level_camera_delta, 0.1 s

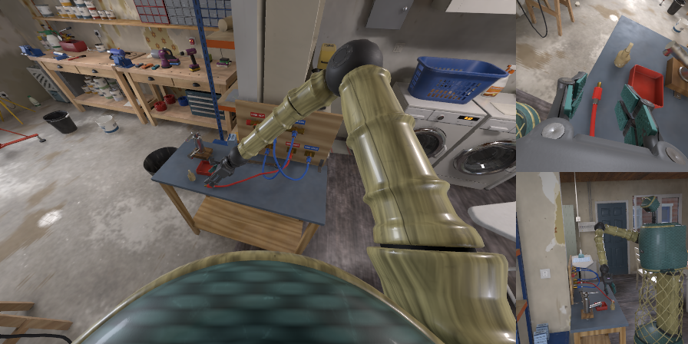R -234 677 561, -68 73 8, 11 0 99, 60. Head 0 49. Camera 1624, 0 75 66, 100 0 0

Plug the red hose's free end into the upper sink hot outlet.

R496505497500498500500 E501500
